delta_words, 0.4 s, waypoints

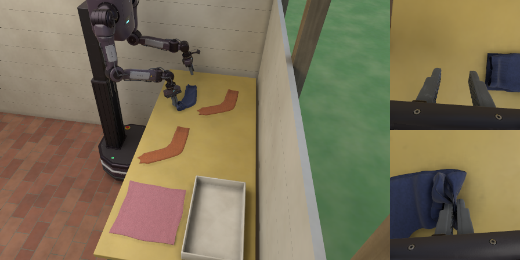R -97 1256 1630, 23 95 -20, -83 8 -56, 5. L 13 1192 1952, 29 96 -2, -8 0 -100, 41. Base. Camera 1280, 2 68 74, 100 -3 0

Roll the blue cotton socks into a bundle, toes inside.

R right 38 up 39 away 21 tipnear 2 cw 1 tipleft 3 close 5 L right 0 B500500500
